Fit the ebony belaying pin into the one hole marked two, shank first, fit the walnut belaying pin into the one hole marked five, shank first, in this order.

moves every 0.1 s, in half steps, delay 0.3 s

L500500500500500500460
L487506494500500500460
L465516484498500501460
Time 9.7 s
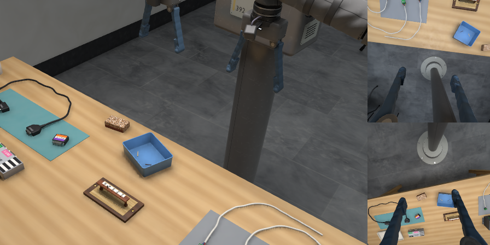C538 R490633515500600500577500437124e439591576 L551633469500600500423500563124e623586431

L438530473497500503500
L417540463495500504500
L405546456494500506460
L397550453494498506460
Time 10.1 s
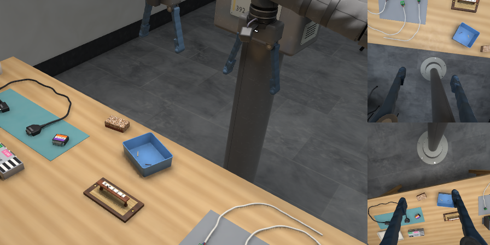C538 R490633515500600500577500437124e439591576 L547634468500600500423500563120e621586431

L395550453494498506460
L395550451492498507460
L395550453492500507460e427528508
L397550453492500507464e426530513
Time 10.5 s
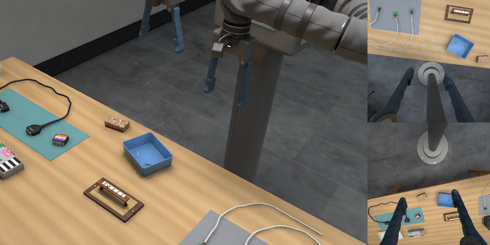C538 R490633515500600500577500437124e439591576 L531642460498600497422500563079e610589431

L397550453494500506500e427532514
L397548451492500507500e426528519
L395548453492500507500
L395548453492498507500
